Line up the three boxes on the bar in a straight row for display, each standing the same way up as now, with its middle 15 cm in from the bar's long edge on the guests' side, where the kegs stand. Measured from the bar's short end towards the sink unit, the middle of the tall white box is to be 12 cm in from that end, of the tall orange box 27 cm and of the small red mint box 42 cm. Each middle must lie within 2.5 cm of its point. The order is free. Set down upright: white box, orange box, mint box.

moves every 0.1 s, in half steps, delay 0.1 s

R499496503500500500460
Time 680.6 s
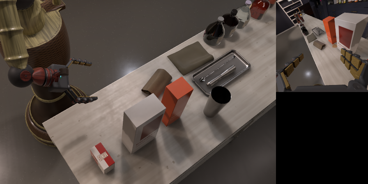C560 R478745400579554529517527405132e399642459

R498502496500500500460
R497510488498502501460
R497522475497510503500
R498532461497520508464
R497536455497528512500
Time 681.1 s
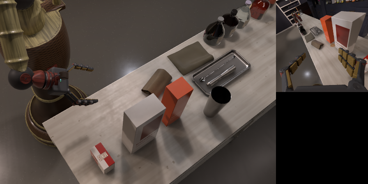C560 R478749394579557523510526404111e399644457

R498536457495530513500
R499534459495532513500
R499536459496534515500
R498534457494536516500
R498534457494536516500
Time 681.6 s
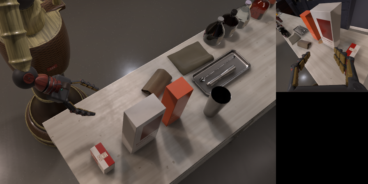C560 R477759382575566500480523405091e401644458

R497534460493536514500
R497534460493534514500
R497534460493534514500
R499534459494534516500
R499536459493536514500
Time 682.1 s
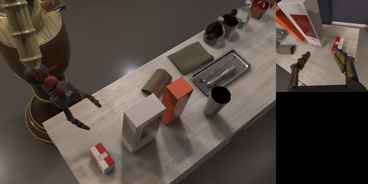C560 R477769371562575476450514415091e405645459

R500534458493536514500
R501536460495534513500
R502536462494534511500
R504540461494530511500
R508546459494526511500
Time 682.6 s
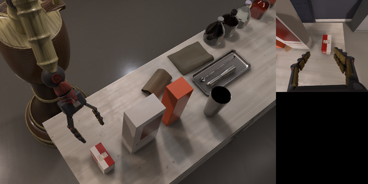C560 R478780360543579457426504433091e413649455

R509542463495518509500
R508532474
R503514488
hold
hold
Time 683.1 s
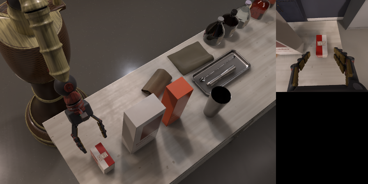C560 R480787354536580452421500439091e417655450

R497496503
hold
hold
R501506497
R506514493
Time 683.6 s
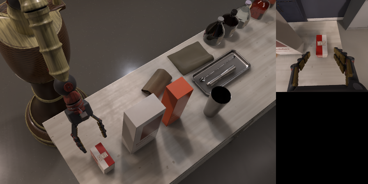C560 R480787354537580452421500439091e418655450

R514532483500502500500
R523552469
R529566462
R530566460
R523550469
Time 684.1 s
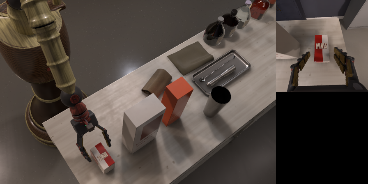C560 R486801346536580453421500439091e424668441

R513532481499502498500
R505512491
hold
hold
hold
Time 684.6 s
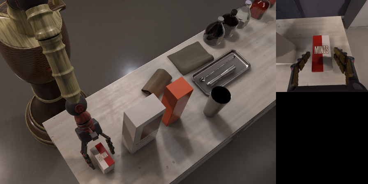C560 R489806343536580452420500440091e426673438

hold
hold
hold
R495496504
hold
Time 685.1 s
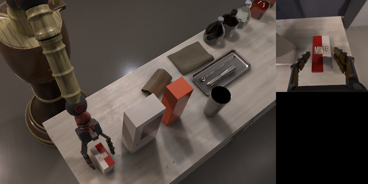C560 R489806343536580452420500440091e426673438

hold
hold
R497498503500500500460
R497498503
hold
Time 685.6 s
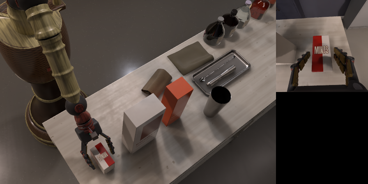C560 R489806343536580452420500440091e426673438

hold
hold
hold
hold
hold
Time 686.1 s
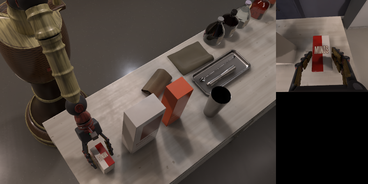C560 R489806343536580452420500440068e426673438

hold
hold
R496498502500500500495
hold
hold
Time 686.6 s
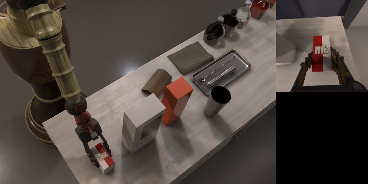C560 R489806343536580452420500440054e426673438

hold
hold
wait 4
R495498504
hold
hold
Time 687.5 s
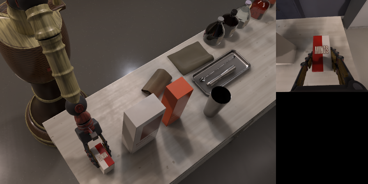C560 R488806343536580452420500440054e426673438

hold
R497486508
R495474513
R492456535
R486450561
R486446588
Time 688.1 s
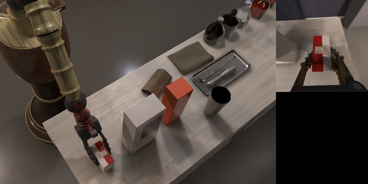C560 R488800347536580452420500440054e424666444

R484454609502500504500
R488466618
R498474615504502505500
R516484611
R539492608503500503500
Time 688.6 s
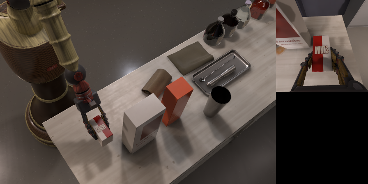C560 R486790374533581452419499441054e419655464

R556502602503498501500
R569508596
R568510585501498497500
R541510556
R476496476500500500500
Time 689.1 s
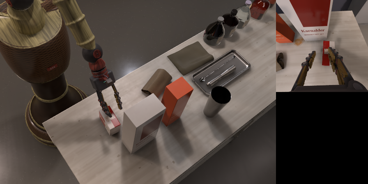C560 R500790396533581452420498441050e424655474

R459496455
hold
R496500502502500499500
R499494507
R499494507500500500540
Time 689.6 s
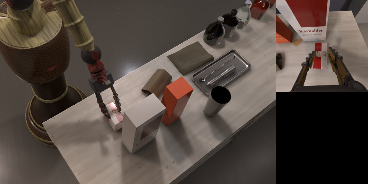C560 R497790393533582453419498441050e423654473

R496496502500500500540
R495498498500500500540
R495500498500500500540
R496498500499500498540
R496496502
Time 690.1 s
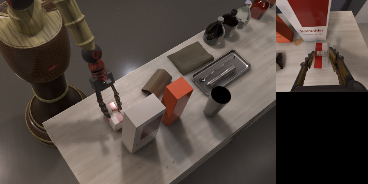C560 R498790393533582452420498441061e423654473

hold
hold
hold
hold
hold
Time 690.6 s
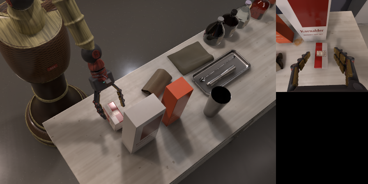C560 R498790393533581452419498441091e423655473

hold
hold
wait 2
R497496499
hold
hold
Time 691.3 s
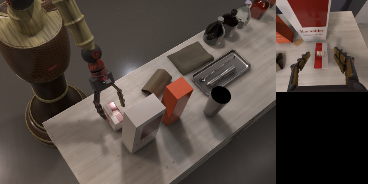C560 R498790393533581452420498441091e423654473

R494498501
hold
R495500503
R494506507500502500500
R492520512501504497500
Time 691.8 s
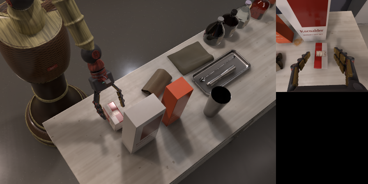C560 R497791393533581452419498441091e423655473

R492538517503508497500
R492554517503510497500
R500556504
R505548491497502499500
R507532486497502497500
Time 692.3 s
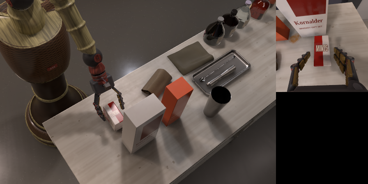C560 R498803395532581451416500446091e424667474

R504518489497500497500
R498504496497500497500
hold
hold
hold
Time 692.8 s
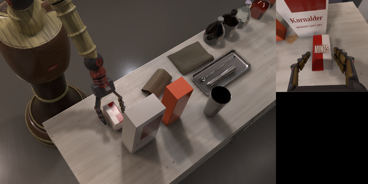C560 R498806394533580449416500446091e423672475

hold
hold
R499498498
hold
R497496499
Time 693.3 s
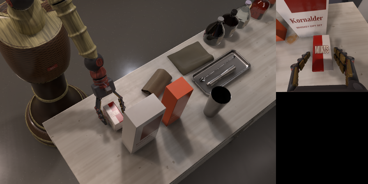C560 R499806393533580449416500446091e423672474

hold
hold
R496498502500500500460
hold
hold
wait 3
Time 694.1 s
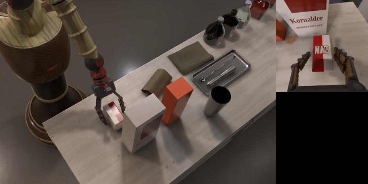C560 R499806393532580449416500446085e423672474

hold
hold
hold
hold
hold
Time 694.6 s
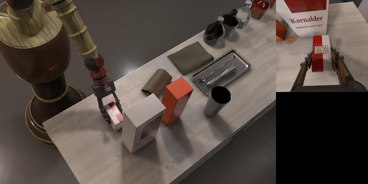C560 R499806393532580449416500446054e423672474

hold
R496496500500500500495
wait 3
R498496501
hold
hold
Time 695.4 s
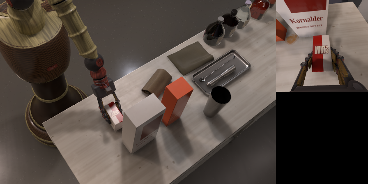C560 R499806393532580449416500446054e424672474

hold
hold
hold
R495496503
hold
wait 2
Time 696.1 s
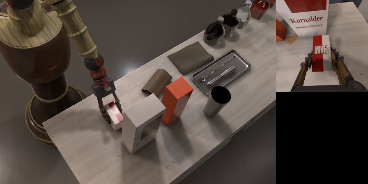C560 R499806393532580449416500446054e423671474

R496486502
R500474504
R510456517499498498500
R523448531497494497500
R542448553497492497500
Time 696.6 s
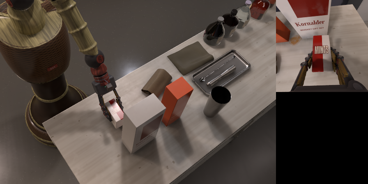C560 R501799397534579449417500444054e422666477

R556458569497490499500
R566480577500492500500
R568502576502494499500
R559524565504498500500
R544536552504498500500
